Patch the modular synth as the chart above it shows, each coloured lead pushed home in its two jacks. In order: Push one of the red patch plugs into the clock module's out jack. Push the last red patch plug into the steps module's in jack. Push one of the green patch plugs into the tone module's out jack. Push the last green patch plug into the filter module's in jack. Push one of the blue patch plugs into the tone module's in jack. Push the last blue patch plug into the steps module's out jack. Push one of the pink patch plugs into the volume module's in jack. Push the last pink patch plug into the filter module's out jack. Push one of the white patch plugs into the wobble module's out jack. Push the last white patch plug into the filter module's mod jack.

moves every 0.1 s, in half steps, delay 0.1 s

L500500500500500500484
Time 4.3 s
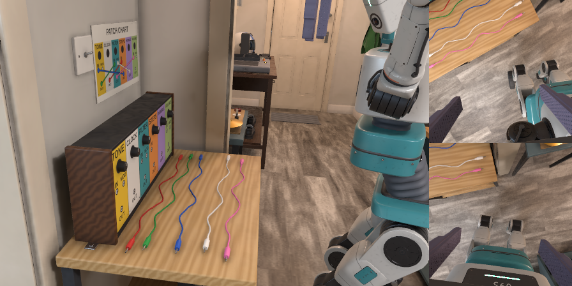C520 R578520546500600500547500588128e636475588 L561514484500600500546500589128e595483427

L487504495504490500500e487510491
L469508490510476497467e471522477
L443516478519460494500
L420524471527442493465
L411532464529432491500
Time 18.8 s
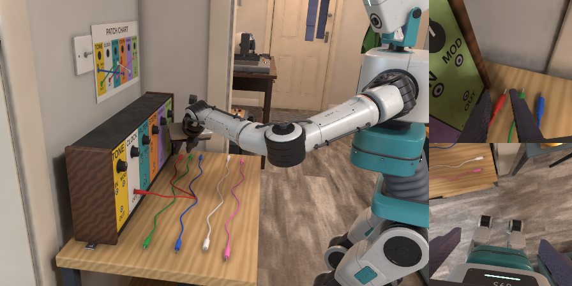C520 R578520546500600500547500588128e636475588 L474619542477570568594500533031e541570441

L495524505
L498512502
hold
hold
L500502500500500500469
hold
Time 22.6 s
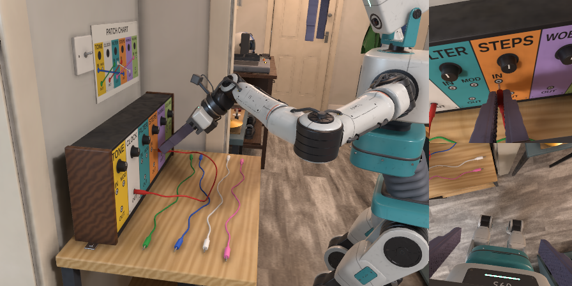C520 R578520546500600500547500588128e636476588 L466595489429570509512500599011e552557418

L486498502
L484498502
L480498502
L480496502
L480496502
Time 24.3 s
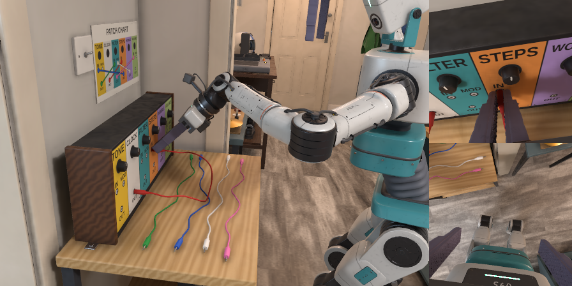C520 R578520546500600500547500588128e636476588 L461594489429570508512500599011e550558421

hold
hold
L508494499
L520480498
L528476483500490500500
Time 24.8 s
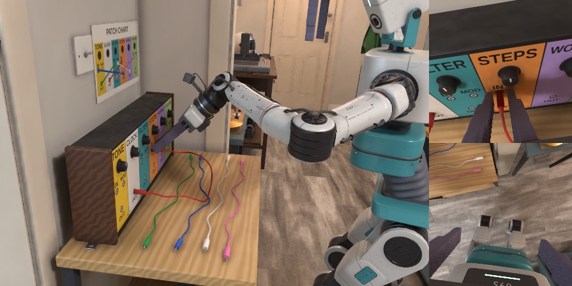C520 R578520546500600500547500588128e636476588 L462593489429570509512500599023e550557420

L531488458500472500500
L529502436500458500500
L524514415500448500500
L517520401500442500500
L512524400500442500500
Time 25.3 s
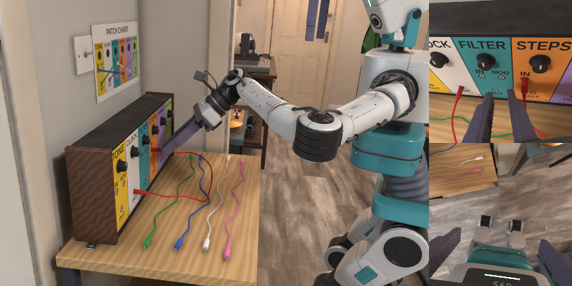C520 R578520546500600500547500588128e636476588 L470593473430569484477500597023e552557418

L511528400500442500504e498502502
L509530400500440500500e493502509
L507530403500440500500
L507532403500442498500
L505532403498442498500
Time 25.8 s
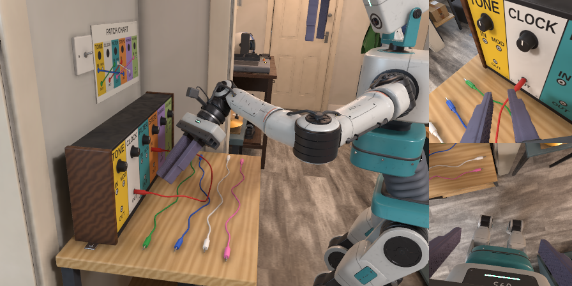C520 R578520546500600500547500588128e636475588 L472601445450570449428499569027e551559420

L503532405498442500500
L502532415500448500500
L502526433500458500500
L501516458500474500500
L500506482500490502500
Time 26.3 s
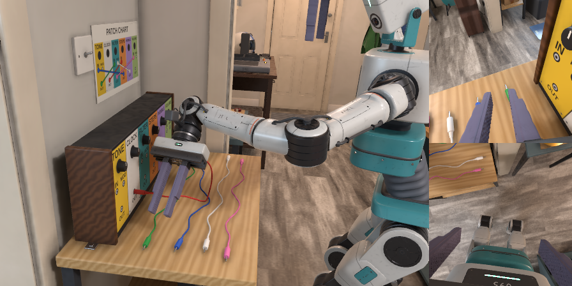C520 R578520546500600500547500588128e636475588 L473609422480570431404500528027e548562425

hold
hold
hold
hold
L486518498
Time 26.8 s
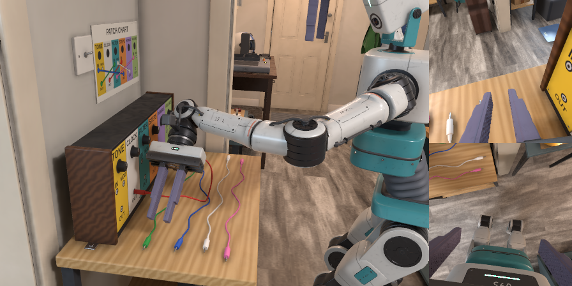C520 R578520546500600500547500588128e636475588 L473609421481570431403500526027e548562425

L475538495500502500500
L473548495
L479546494500502500500
L487536493
L496524496500502500500
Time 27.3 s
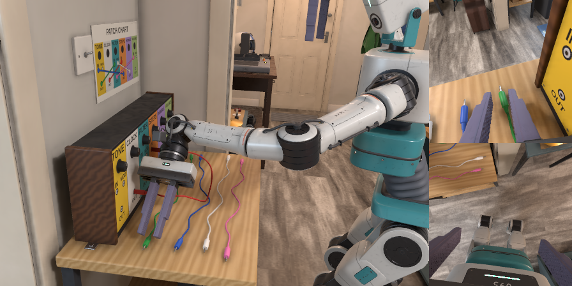C520 R578520546500600500547500588128e636475588 L467620419481570431404500527027e546566429

hold
L500502500
hold
L500500500500500500473
hold
hold
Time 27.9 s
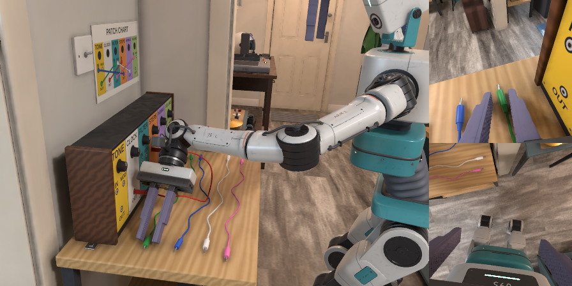C520 R578520546500600500547500588128e636475588 L467622419480570431404500527013e546567429

hold
hold
hold
L504486500500508500500
L506470499500518500500
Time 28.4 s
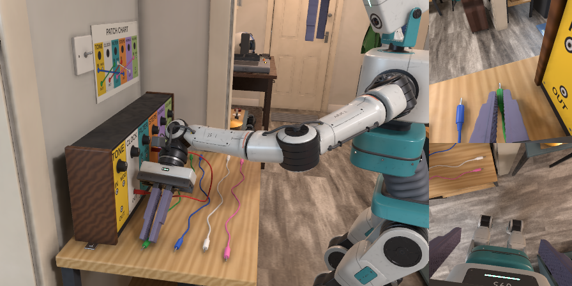C520 R578520546500600500547500588128e636475588 L467621419478570431405500530011e547566428

L500464502500536500500e532466444
L493468507500552500500
L491470511500558500500
L491472513500560498500
L490472515500562498500
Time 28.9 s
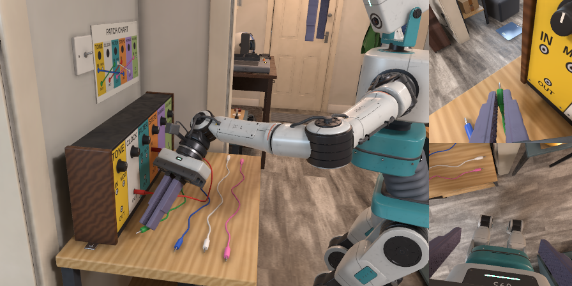C520 R578520546500600500547500588128e636475588 L466612421452569446425500566011e556558414

L488472518502562500500
L488472518502560500500
L488474519502560500500
L486478522502562500500
L486480522500560498500
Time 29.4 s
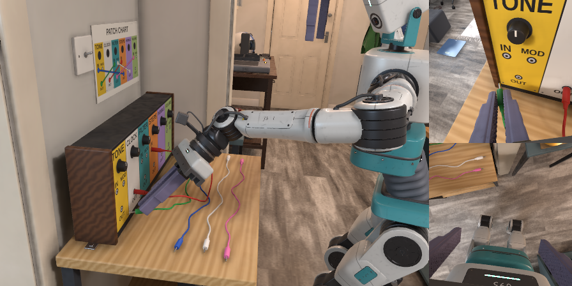C520 R578520546500600500547500588128e636475588 L463605426431570482475500597011e572544401

L486488520500554500500
L488498518500544502500
L493502509500524502500
L496502502500508500500
L500500500
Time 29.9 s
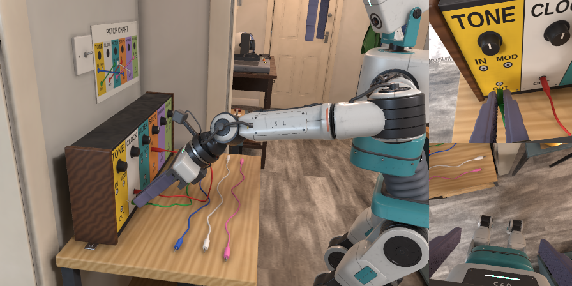C520 R578520546500600500547500588128e636475588 L460603430428569509513500599011e578539399

hold
hold
hold
L496516500
L494528501500498500500
L492526501
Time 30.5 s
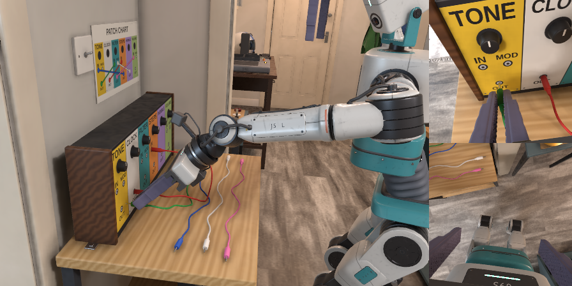C520 R578520546500600500547500588128e636475588 L460606430429569509512500599011e576540399

L492514501
L494506499
L494502501
L490500501
L486500502
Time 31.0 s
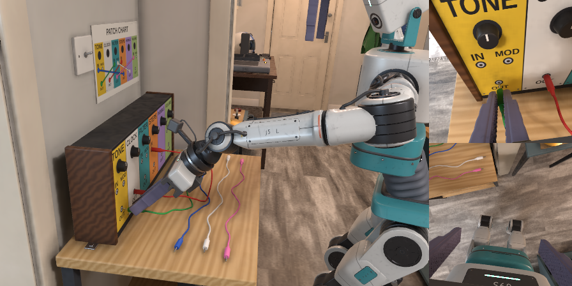C520 R578520546500600500547500588128e636475588 L457608430429569509512500599011e574542400

L484498502
L480498504
L478496503
L480496502
L478494503
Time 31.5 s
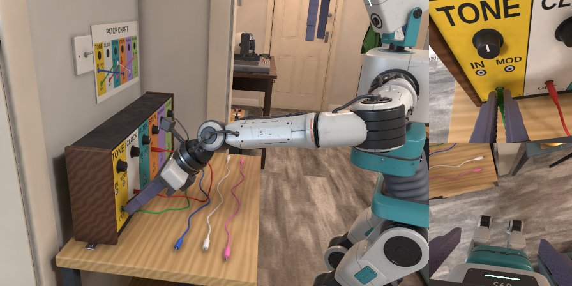C520 R578520546500600500547500588128e636475588 L454608431430571508512500599011e571545402

L478494503
L476494503
hold
L486496502
L494498501
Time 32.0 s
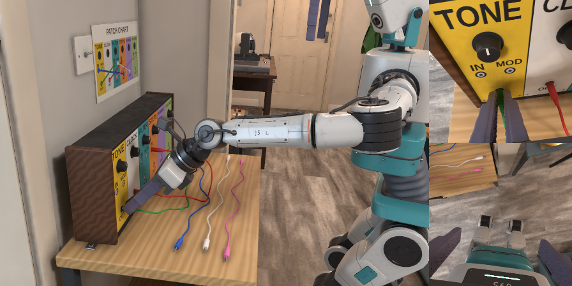C520 R578520546500600500547500588128e636475588 L454608431430571508512500599011e571545402

L496498500
hold
L494498503
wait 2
L490498501
L486496502
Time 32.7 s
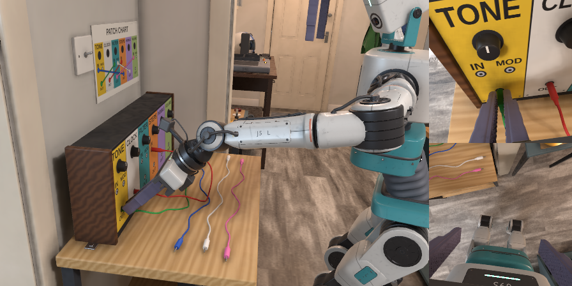C520 R578520546500600500547500588128e636475588 L454608431429570508512500599011e572544402

L482494502
L478494505
L476492503
L474490503
hold
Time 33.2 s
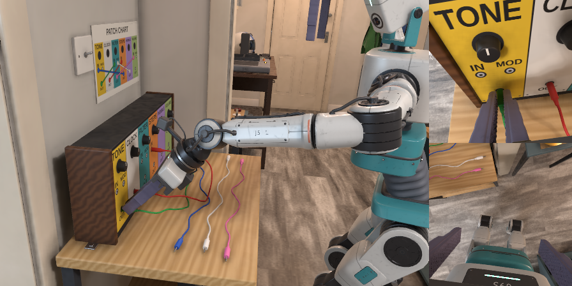C520 R579520546500600500547500589128e636475588 L454608431431572508512500599011e570546402

L476492503
L486494502
L494498501
L496498500
hold
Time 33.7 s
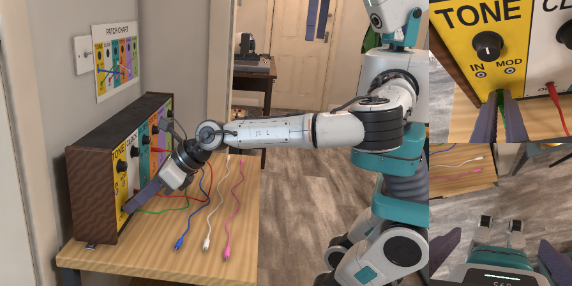C520 R578520546500600500547500588128e636475588 L454608431429570508512500599011e571544402

hold
L494498503500500504512
hold
L496498500500500502500
hold
L498500500
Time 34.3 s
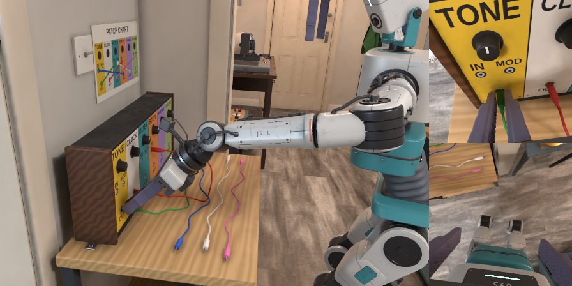C520 R578520546500600500547500588128e636475588 L454608431429570508512500599023e571544402

hold
L508492499
L522478499500502500500
L542468515500516500500
L562466549500538500500e548466480
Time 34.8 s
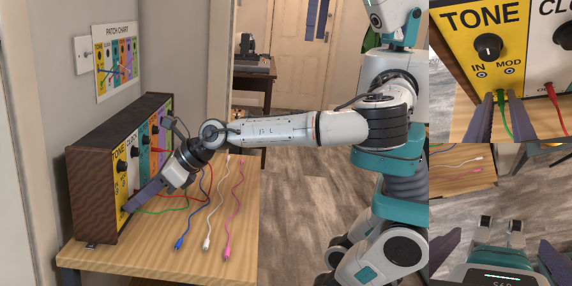C520 R578520546500600500547500588128e636475588 L456606431428569509512500599023e574542401

L574470578500552500500e546474483
L576474596500558500500
L571480607500560498500
L568484615500558498500
L562488620502554498504
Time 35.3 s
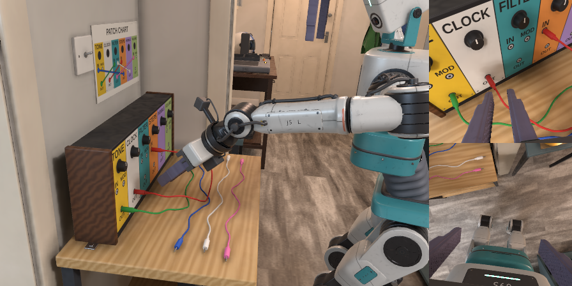C520 R578520546500600500547500588128e636475588 L475598451440569539555501583023e584536397

L556490618502550500500
L552494619500548500500
L546498619500544498500
L538504618502542498500
L530510619502538500500
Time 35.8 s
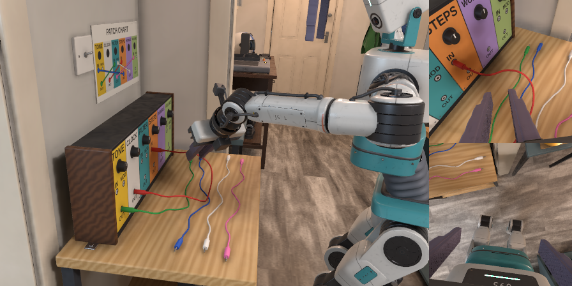C520 R578520546500600500547500588128e636475588 L490595484465570562587500549027e576542400

L520516618500534500500
L510524618500532500500
L495532613500530500500
L478540605500526500500e425548585
L470542588500520500500e437536584
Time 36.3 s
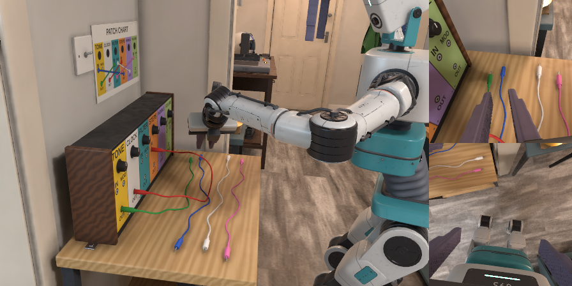C520 R578520546500600500547500588128e636475588 L494602520490570571599500515027e550558420

L471538562500514502500
L478526533500508502500
L489510511
hold
hold
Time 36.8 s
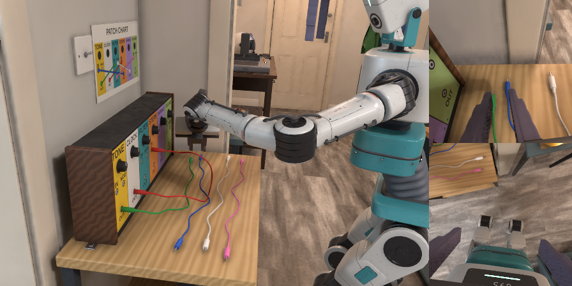C520 R578520546500600500547500588128e636475588 L488609532497570572600500505027e544563431

L500500498500500500500
hold
hold
L489520507500502500500
L478538515
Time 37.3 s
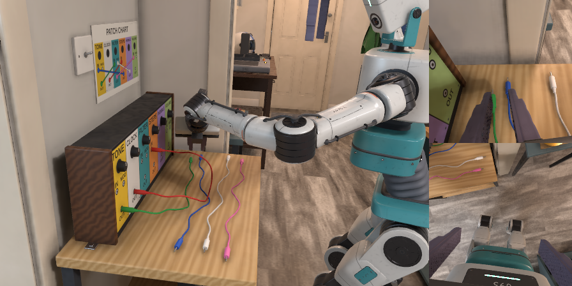C520 R578520546500600500547500588128e636475588 L488609532497570572600500505027e543564432

L476548517500502500500
L480548516500502500500
L489536511500502500500
L496522504
L500512500
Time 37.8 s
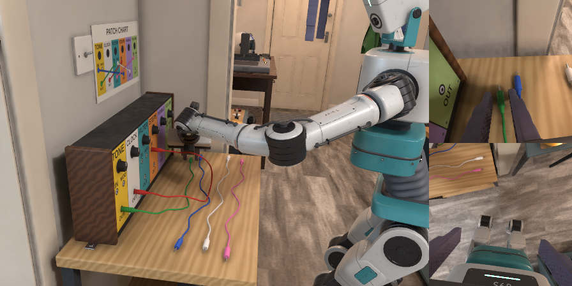C520 R578520546500600500547500588128e636475588 L483621536499570572600500502027e541569439

L500504500
hold
L500502500500500500473
hold
hold
hold
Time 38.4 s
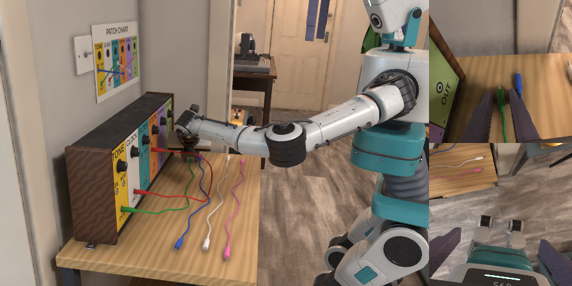C520 R578520546500600500547500588128e636475588 L483622536498569572600500502011e542569439

hold
hold
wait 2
L509486493500494500500
L520466482500486500500
L529450452500470502500
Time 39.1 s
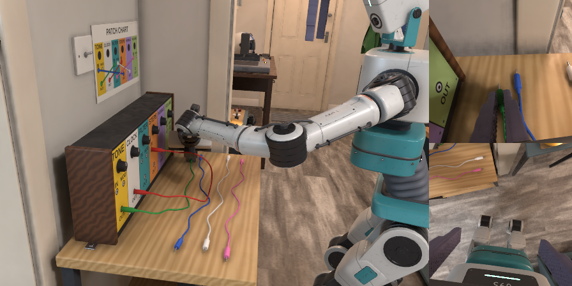C520 R578520546500600500547500588128e636475588 L484621536497569572600500504011e542568437

L531442424500454500500
L523438407502448498500
L509440400502446498500
L494442396500444498500
L484442393500442498500
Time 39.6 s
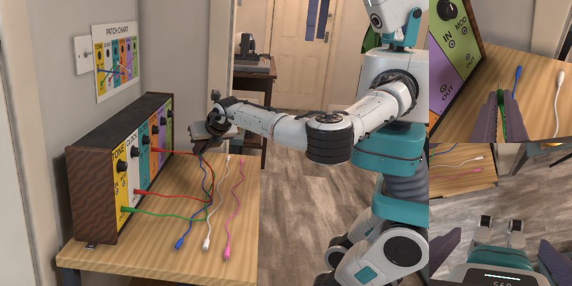C520 R578520546500600500547500588128e636475588 L489605514467569564589501545011e558554412

L473444392500442500500
L465448391500440500500
L455452392502440498500
L447456393502442500500
L439468406500446500500
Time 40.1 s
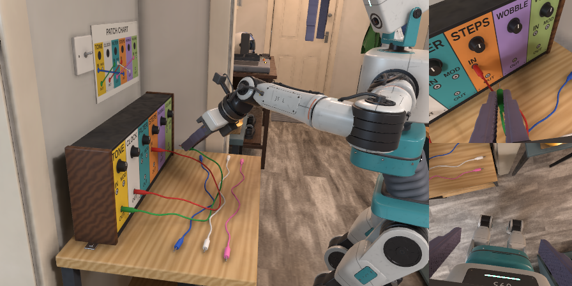C520 R578520546500600500547500588128e636475588 L481590484438569537551500586011e572544402

L435482425498452500500
L445496456498464500500
L460506483500476500500
L477506495500488500500
L494504499500496500500
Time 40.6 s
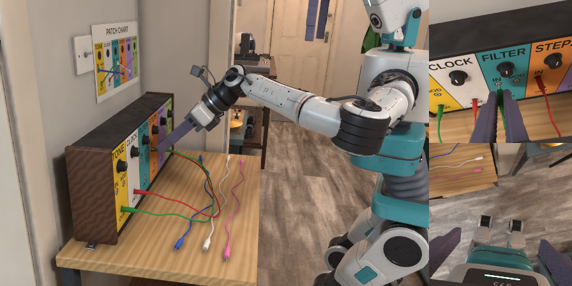C520 R578520546500600500547500588128e636475588 L466586467429570510513500599011e565548406

L500500500
hold
L500504500
L496524500
L492544501
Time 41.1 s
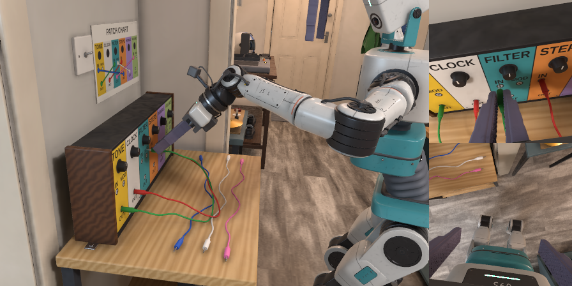C520 R578520546500600500547500588128e636475588 L465586467429570509512500599011e565548406

L492540503500500502500
L492526503
L494510503
L494502501
L490500501
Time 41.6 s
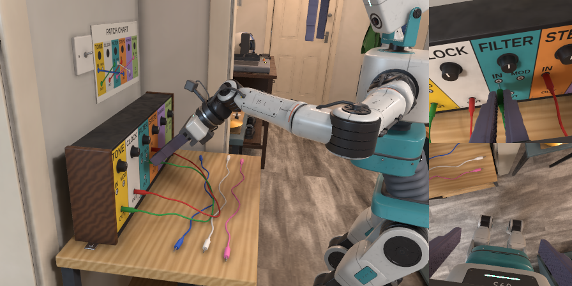C520 R578520546500600500547500588128e636475588 L463594467428569509512500599011e564550407

L486498502
L484498502
L482498502e487498508
L478496503
L478496503
